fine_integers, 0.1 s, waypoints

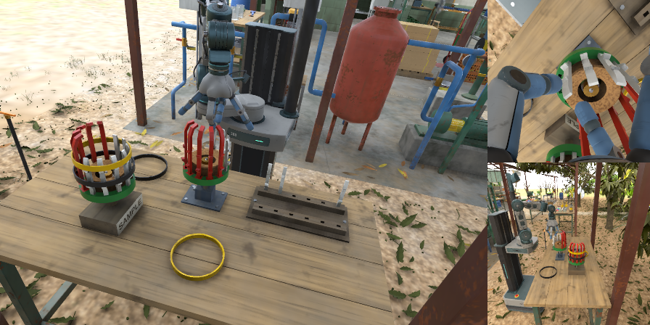R 399 -9 273, 0 0 -100, 100 8 0, 28, tips 0 -24 157, 114 0 147, 0 24 157, -117 0 144. Base. Camera 1211 314 714, -80 -21 -56, -32 94 10
39867,-892,27279,-21349,-23027,-44,2831,0,-2354,15726,11374,0,14681,0,2377,15709,-11747,0,14396,0,0,0

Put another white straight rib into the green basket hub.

39651,5376,32994,-15246,-27451,-88,2976,0,-2441,15658,12327,0,13810,0,2434,15744,-12324,0,13852,-1,0,4
